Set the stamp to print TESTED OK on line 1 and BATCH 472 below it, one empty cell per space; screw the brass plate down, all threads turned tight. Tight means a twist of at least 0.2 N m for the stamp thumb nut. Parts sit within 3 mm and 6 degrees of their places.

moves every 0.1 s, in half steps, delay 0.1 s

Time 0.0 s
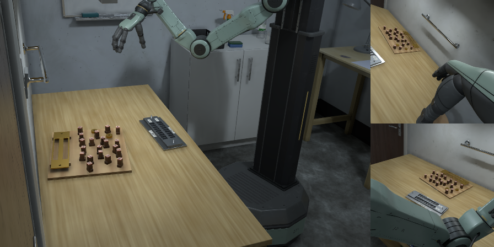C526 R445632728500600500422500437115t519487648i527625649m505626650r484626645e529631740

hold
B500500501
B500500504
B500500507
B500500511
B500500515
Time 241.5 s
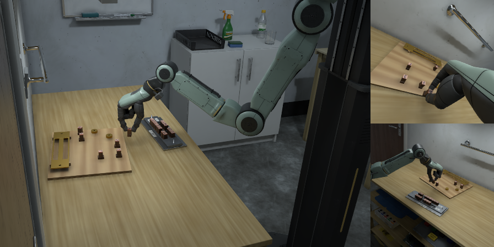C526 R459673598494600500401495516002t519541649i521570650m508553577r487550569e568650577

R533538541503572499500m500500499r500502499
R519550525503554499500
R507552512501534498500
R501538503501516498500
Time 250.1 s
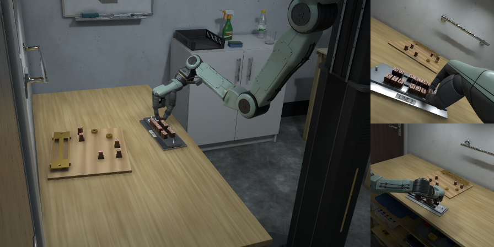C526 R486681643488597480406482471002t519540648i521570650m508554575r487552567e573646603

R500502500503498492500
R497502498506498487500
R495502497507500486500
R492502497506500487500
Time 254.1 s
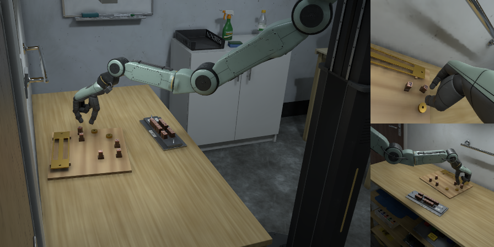C526 R410677617495600501401495514010t519536649i521577650m508552589r487548579e528620592

R477514492
R496508499
hold
hold
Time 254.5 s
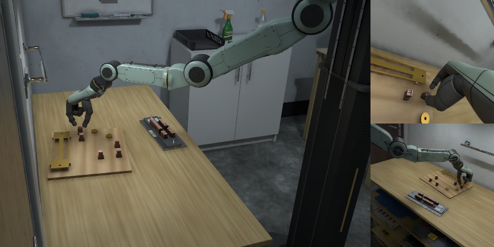C526 R406679616495600501401494516010t519536649i521577650m508552589r487548579e521612591

hold
R500502500
hold
R502500501500502500500
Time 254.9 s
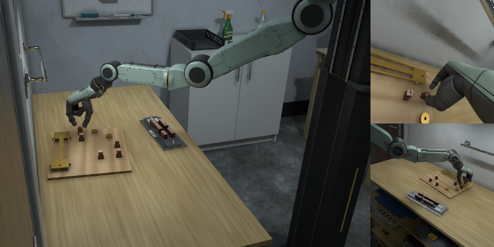C526 R406679616494600502401494516010t519536649i521577650m508552589r487548579e522612591

hold
R500500500
R500504500
R500514500
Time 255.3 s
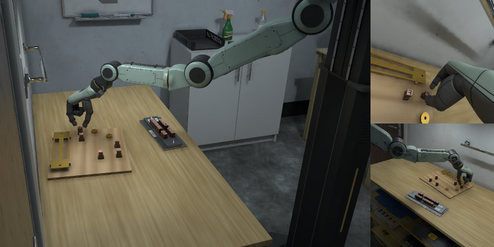C526 R406680616494600502402494517010t519536649i521577650m508552589r487548579e522613591

R502520501
R500516500
R500510500
hold
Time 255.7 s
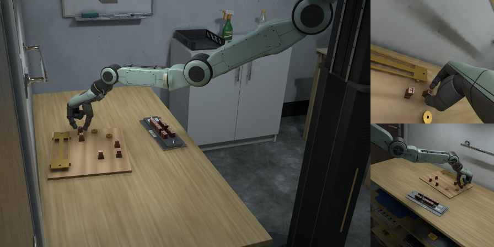C526 R406683616494600502402494517010t519536649i521577650m508552589r487548579e521612591

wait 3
Rt500502500i500498500
Rt501505500i501496500
hold
Rt500505500i500496500
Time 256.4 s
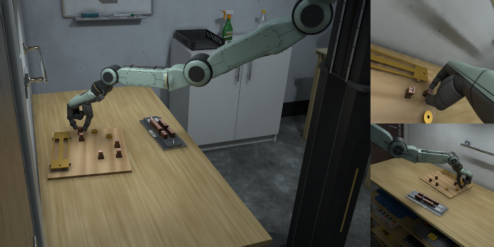C526 R406683616494600502402494517005t519539649i521574650m508552589r487548579e521612591

Rt500504500i500496500
Rt500502500i500498500
Rt500503499i500497499
Rt501507498i501493498m500500497r500500497
R500496500m500500496r500500496
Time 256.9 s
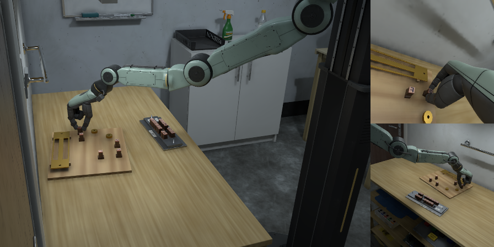C526 R406683616494600502402494517002t519541649i521572650m508552589r487548579e521612591

R500478500t501508498i501492498
R504464501500506500500m500500496r500500497
R518464505500518500500m500500496r500500497
R529470510500528500500m500500496r500500497
